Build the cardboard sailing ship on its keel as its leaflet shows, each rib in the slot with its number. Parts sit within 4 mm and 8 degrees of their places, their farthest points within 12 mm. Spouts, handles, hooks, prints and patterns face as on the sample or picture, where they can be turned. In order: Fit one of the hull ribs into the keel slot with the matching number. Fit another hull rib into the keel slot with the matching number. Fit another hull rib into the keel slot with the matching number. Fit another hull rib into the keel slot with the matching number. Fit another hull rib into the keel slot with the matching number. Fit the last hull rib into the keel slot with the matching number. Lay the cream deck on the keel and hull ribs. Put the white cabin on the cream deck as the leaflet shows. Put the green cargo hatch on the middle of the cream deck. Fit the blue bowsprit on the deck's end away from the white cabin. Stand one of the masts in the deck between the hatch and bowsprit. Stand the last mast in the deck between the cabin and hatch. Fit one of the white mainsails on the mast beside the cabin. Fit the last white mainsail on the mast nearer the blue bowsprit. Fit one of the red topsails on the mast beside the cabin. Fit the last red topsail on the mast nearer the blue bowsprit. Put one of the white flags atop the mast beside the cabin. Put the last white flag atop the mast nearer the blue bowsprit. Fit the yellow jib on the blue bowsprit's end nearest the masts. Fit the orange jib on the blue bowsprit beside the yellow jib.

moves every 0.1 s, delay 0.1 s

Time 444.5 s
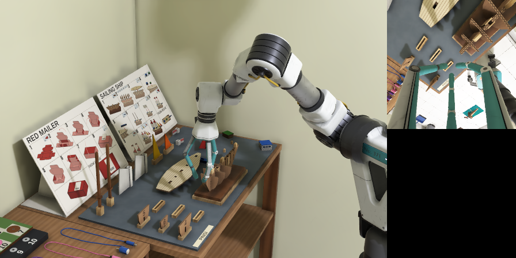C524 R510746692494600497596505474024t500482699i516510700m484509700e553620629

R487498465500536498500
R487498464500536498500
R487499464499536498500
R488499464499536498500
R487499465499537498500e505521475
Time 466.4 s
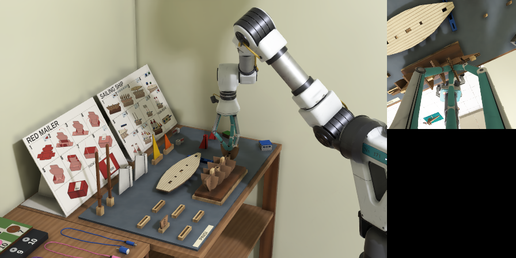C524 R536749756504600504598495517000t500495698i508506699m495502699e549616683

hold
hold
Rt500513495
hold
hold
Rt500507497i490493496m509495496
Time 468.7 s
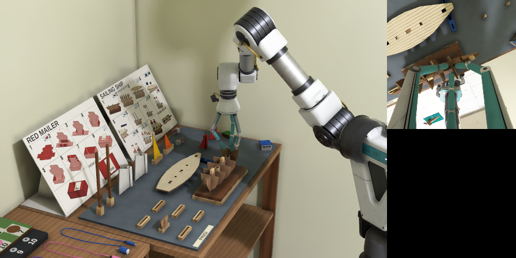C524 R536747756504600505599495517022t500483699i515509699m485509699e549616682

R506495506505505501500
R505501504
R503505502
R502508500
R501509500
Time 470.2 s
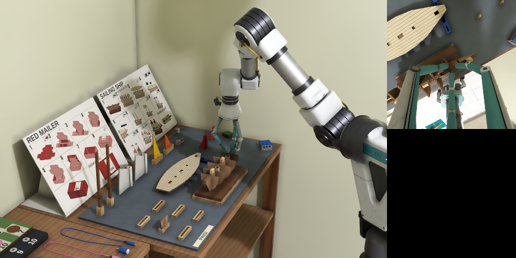C524 R538752759503599510599496511021t500483699i515509699m486509699e548617685

R502505500
R502504500
R502496500t500498501m497500502
R502487500t500497501i501500500m496500502
R501480499
R501476497t500499500m499500500
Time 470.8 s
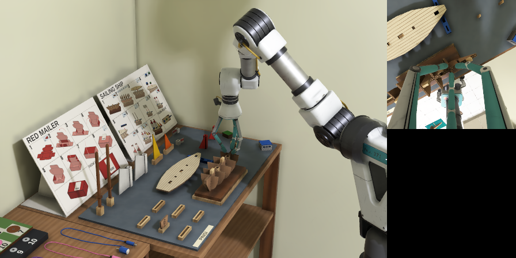C524 R538752759504599509599495511024t500481700i515509699m484509700e548617684

R497481490500502500500t500501499m501500499
R491489481500503501500
R482495467500506501500
R474498453499507501500
R469498444498509501500
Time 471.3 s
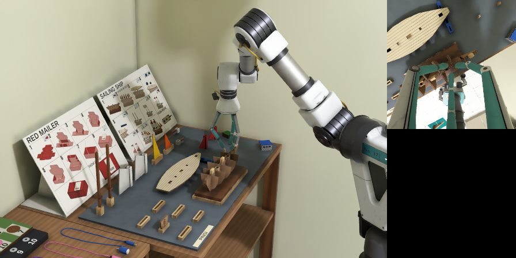C524 R535746754503599510600496508024t500482699i516509699m484509700e548615675

R466499440498509501500
R466499439498510501500
R465499439498510502500
R465499439498510502500
R465499439498510502500
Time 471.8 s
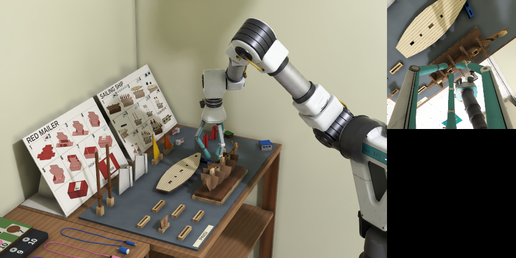C524 R521745730503600507600497495024t500482699i516509699m484509700e546618654

R466499439498510502500
R465499439498510502500
R466499439498510502500
R466499439497510501500
R465499439497510501500
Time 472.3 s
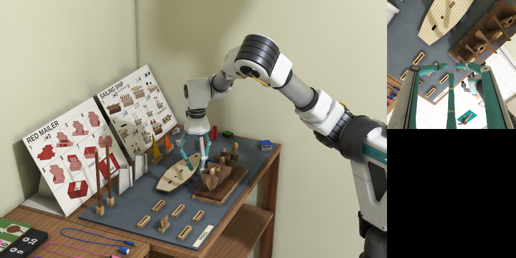C524 R506745706502600505598499481024t500482699i516509699m484509700e547624635

R465500440497509502500
R466507441498509502500
R468515443498509502500
R470528446498509501500
R473536452498508501500
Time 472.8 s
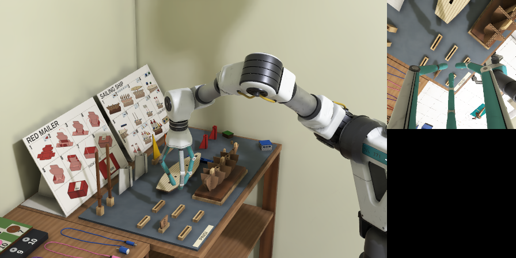C524 R491747681501600502595500468024t500482699i516509699m484509700e548632620

R478537461499506501500
R484530471499505502500
R491519482
hold
hold
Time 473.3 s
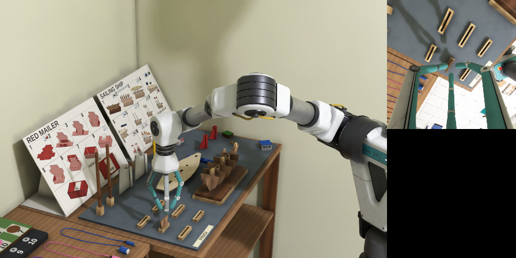C524 R481761666500600501591500459024t500482699i516509699m484509700e545642614

hold
hold
R501505500
R500511500499500499500
R500516500
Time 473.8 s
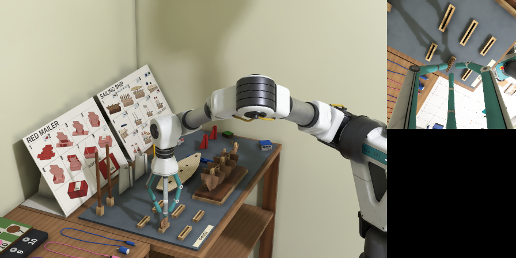C524 R481762665499600501591501459024t500482699i516509699m484509700e545643614

R500517500t500502500i498499500m503499500
R500514500t500503499i496498499m505498498
R501510499t500507498i490495497m511494496
R501506499t500503500i497498500m504498500
Rt500502501i498499501
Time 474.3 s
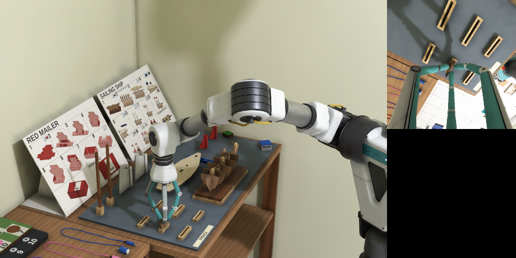C524 R480769665500600500591500459009t500487698i509506698m492505697e541646615

Rt500501501i499500502m500500502
Rt500503501i497498501m503498501
Rt500504500i496498500m504498500
Rt500501500i495497500m505497500
Rt500499500i495497500m500500499
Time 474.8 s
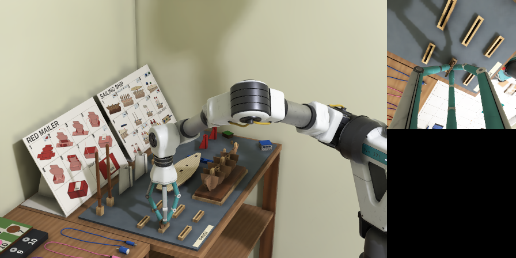C524 R480769665500600500591500459006t500489700i507505700m493505700e541647615

Rt500501499i499499499m501499499
Rt500508497i493495496m508495496
Rt500514496i486491493m515491494
Rt500517494i481488491m519488491
R502497500
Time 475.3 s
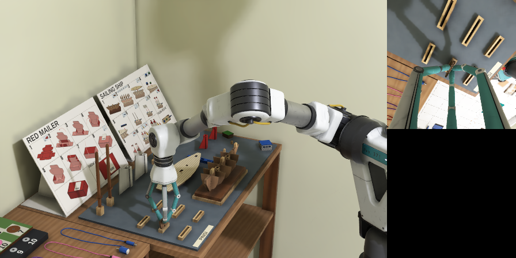C524 R480769665500600500591500459001t500490699i505504699m496504699e541647615

R502488500t500515494
R502476501i483489491
R504457505500497500500
R508443511500495500500e515471506
R515437522500490500500e516464513
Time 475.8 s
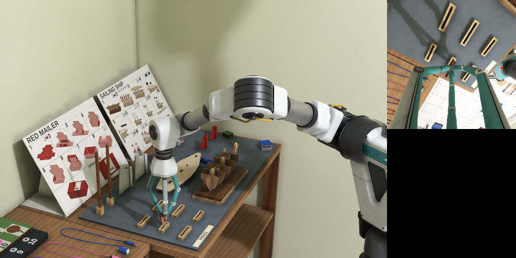C524 R481761666500600500592500460001t500491699i504504699m496504699e543644615

R522440532500486500500e515462519
R528449543500481500500e512463526
R532460551500477500500e508465533
R536475557500474500500e504468541
R538487561501472499500e501470547
